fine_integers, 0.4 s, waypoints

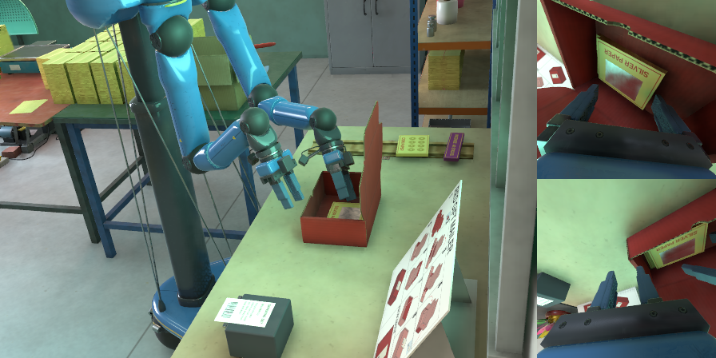R 406 -407 135, 38 -18 -91, 43 90 0, 36. L 526 -265 65, 32 -53 -78, 6 84 -55, 94. Base. Camera 738 -1720 925, -25 85 -47, 97 22 -12
40555,-40719,13465,5950,26496,-1375,3568,52571,-26541,6523,-507,26953,-8165,9386,0,0,0

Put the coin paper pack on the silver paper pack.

40479,-40690,13531,5947,26489,-1374,3568,51689,-24589,15071,-445,27056,-8042,9386,-5,15,3
